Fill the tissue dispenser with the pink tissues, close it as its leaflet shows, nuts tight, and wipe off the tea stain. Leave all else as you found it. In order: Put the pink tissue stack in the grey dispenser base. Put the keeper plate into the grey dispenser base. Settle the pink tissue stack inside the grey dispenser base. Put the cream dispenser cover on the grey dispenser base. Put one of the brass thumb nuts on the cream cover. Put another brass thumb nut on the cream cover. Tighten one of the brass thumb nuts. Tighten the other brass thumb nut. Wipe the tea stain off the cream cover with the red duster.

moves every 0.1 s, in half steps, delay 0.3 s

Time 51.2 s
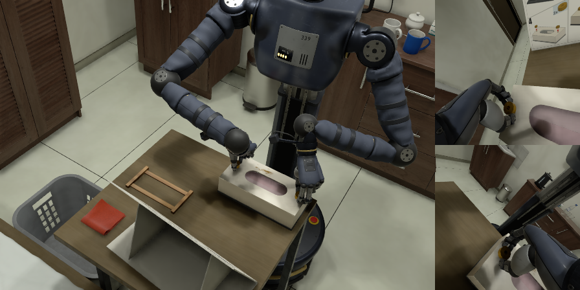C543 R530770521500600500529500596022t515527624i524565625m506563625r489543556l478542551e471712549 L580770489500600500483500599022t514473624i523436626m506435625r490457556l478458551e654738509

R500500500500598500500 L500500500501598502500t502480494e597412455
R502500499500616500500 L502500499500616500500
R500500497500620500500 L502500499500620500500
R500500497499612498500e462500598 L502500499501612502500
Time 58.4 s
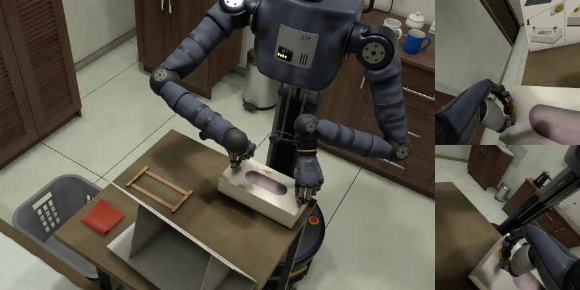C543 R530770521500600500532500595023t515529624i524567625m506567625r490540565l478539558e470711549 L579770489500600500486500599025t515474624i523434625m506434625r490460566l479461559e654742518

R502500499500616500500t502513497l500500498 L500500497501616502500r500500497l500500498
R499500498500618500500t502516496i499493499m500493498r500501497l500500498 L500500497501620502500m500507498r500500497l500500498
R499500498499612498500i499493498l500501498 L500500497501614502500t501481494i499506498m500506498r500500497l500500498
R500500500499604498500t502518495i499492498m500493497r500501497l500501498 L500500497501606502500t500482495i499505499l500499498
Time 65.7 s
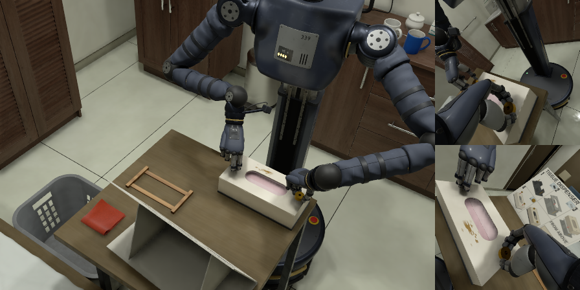C543 R530770521501600500484500401022t513527624i524565625m507564625r490542556l478542551e474736603 L580771489500600500530500405021t516472624i524436625m506435625r490457556l478458551e661705481

R502500496501528502500t505516496i499496499m499495499 L496500498500528497500
Rt506517495i499495499m499494498 Lt496493498
hold
R499500498500500500500
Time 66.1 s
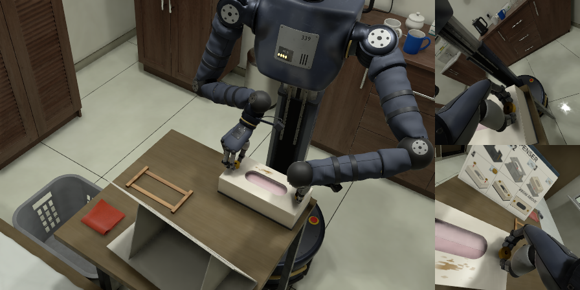C543 R530770521501600500427500431022t513528624i524565625m507565625r490543556l478542551e501750600 L580771489500600500467500406021t516472624i524436625m506435625r490457556l478458551e644706475

hold
L494500499
R500500497
Rt503513497m500496499 Lt498494498i500503499
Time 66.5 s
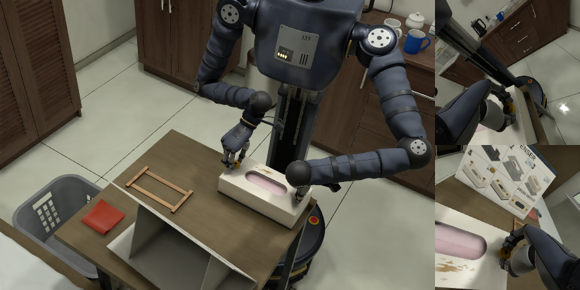C543 R530770522501600499426500432021t515528624i523565625m506564625r490543556l478542551e502750600 L580771489500600500466500406021t515472624i524436625m506434626r490457556l478458551e643706475

R502500496501492502500t501506499i500498500m500498500 L494500499501494502500t499498499i500501499m500502499
R504500495501480502500t500499500i500501500m500501500 L496500501500482503500t500501500i500499500m500499500
R502500493503444500500t500498500i500502500m500502500 L497500500498446501500t500502500i500498500m500498500
R502500496503404500500t500498500i500503500m500503500e383452519 L497500500500406500500t500503500i500497500m500497500
R500500500501384502500t501499500 L497500500500384500500t500503500
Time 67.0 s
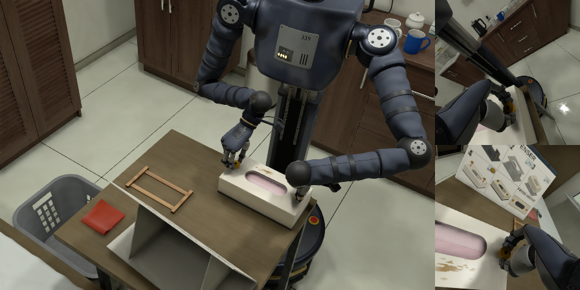C543 R530770521500600499427500431022t515528624i523566625m505564625r490543556l478542551e502750600 L580771489500600500467500406022t515472624i524436625m506434626r490457556l478458551e643706475

R498502504500380500500i500501500 L500500500500380500500i499499500m500498500
R498500504502380499500 L500500500500382500500e597478541
R498500501502382499500 L502500499500384500500
R496500498500392497500m500502500r500499502l500499502 L502500499500392503500r500501501l500500501
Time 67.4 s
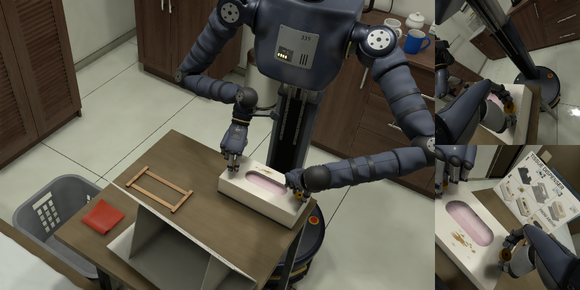C543 R530770520499600500479500402029t515524624i523568625m505567625r490543556l478542551e482741602 L579771489500600500526500404028t515475624i524432625m506431626r490457556l478458551e657706480

R496500498500404497500t499500500i500501500r500497504l501498503 L501498502500404503500i500499500r500502504l500502504e557494544
R497498500500410497500t499500500l501498503 L498498504500410503500r500501504l500501503e544522554
R499500498500410497500l501499502 L500500503498412501500r500500503e533546563
R499500498502412499500m501500500r500500502l500500503 L501500502500414500500r500500503l501500502
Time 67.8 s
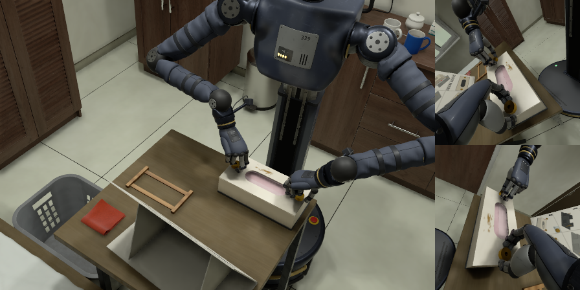C543 R530770521499600500560501420029t516524624i523568625m505568625r490542557l478541551e460722597 L580771489501600500590499456030t515476624i523432625m506430626r490457556l478458551e674702489

R500500500500408500500r500500502l500500503 L500500500499410498500r500500503
R500500500500398500500m501501500r500500502l500500504 L497500500497400500500i500499500l501502503e484582565
R500502500502388499500i500501500r500500502l501499502 L497500500497390500500r500500502l501502503
R500500500503382500500r500500502l500500502 L500500500499382498500r500500502
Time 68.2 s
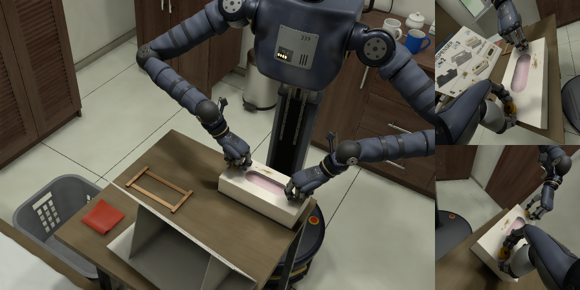C543 R530770521500600500596500473031t515524624i523569625m506569625r490540560l479539555e455714584 L580771489500600501598500520031t515476624i523431625m506430626r490458560l478459554e682709500

R500500500501378502500r500500502 L499500498499378498500l500500502
R502498499501376502500r500500502l500500501 L500500500498378497500r500501501e377610577
R499498498503388500500r500500502 L500500503498390497500r500501501
R499500498503432500500 L498500504499432496500r500501501
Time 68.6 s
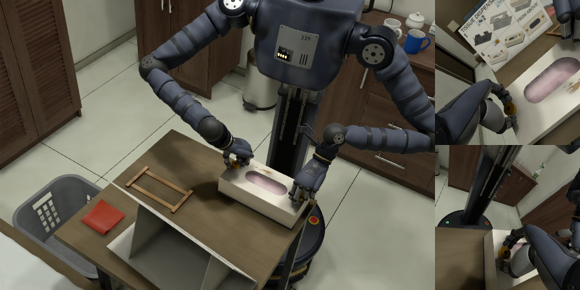C543 R530770521500600499587500550031t515524624i523570625m507570625r490540563l479539559e460713565 L579771489499600501555499584032t515476624i523430625m506430626r490458564l479462558e674729515

R500500500501476502500 Lr500501501
hold
hold
Rt500505500i500496500m500495500 Lt500496500i500504500m500506499
